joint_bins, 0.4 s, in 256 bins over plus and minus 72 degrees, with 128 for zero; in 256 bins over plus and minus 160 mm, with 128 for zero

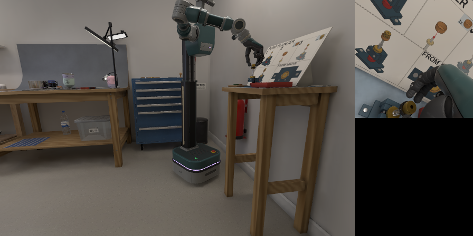R joints 93 45 -110 94 -83 35 170, 585 -89 991, 1 0 -100, 58 81 1, 26, tips 15 27 124, 24 67 125, 6 67 125, -10 40 66, -21 39 59. Torso joints 778. Base. Camera 1120 -1023 884, -79 57 -20, 59 81 -2

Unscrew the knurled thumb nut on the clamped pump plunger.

127 128 129 128 130 128 125 44 128 132 128 128 124 128 128 124 128 128 128 128 128 128 128 128 128 128 128
